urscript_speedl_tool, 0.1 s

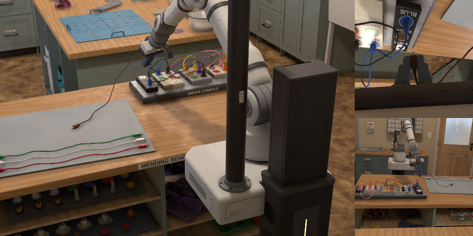R -145 781 2119, -38 83 42, -75 -1 -66, 11. Base. Camera 937, -1 44 90, 100 2 0

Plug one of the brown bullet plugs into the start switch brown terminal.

speedl(in_tool([-0.004, -0.070, 0.122, 0.00, 0.00, 0.00]), a=5)
rq_move(255)
set_base([0.000, 0.000, 0.00])
